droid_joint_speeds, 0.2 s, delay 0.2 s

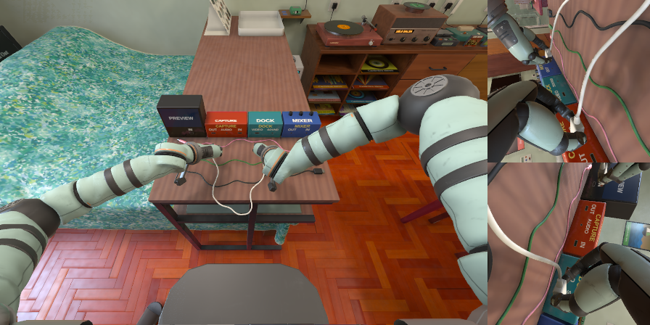R joints 94 35 -117 105 34 -75 85, 538 -88 62, 58 -45 -67, 61 79 0, 8, tips 12 25 105, 15 52 105, 6 38 52. L joints 42 47 -52 108 38 -47 -11, 534 107 71, 73 12 -68, -16 99 0, 9, tips 12 -24 104, 13 -53 105, 6 -38 53. Torso joints 283. Base. Head 0 49. Camera 115 1 572, 59 0 -81, 0 -100 0

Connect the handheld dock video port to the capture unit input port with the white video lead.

[-0.15, 0.08, -0.01, -0.48, -1.28, 1.33, -0.33, 1.00, 0.000, 0.000, 0.000, 0.000, 0.000, 0.000, 0.000, 0.000, 0.000, 0.34, -0.09, -0.25, -0.42, 0.34, 0.37, -0.43, 1.00, 0.000, 0.000, 0.000, -0.002, -0.001, -0.001, 0.000, 0.000, 0.000, 0.000, 0.000, 0.000, 0.00, 0.00, 0.00]
